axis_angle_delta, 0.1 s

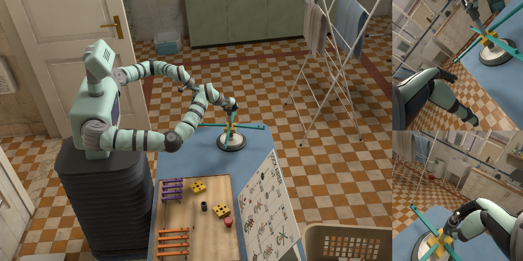R 641 55 215, 1 37 -93, 100 1 2, 18, tips 12 23 104, 21 54 105, 6 52 105. L 505 242 150, 0 0 -100, -100 0 0, 81, tips 13 10 103, 18 -89 104, 3 -90 105. Base. Camera 556 -1429 1256, -5 79 -61, 99 -2 -10

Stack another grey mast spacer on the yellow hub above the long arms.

right position: 0.0 0.0 -3.8; gripper: 0.3; thumb: 0.2 1.4 -0.4; index: -0.2 -1.0 -0.3; middle: 0.0 -0.4 -0.2
left position: 0.0 0.0 0.0; rotation: 0.96 -0.29 0.01 0.1
base: 0.0 0.0 0.0
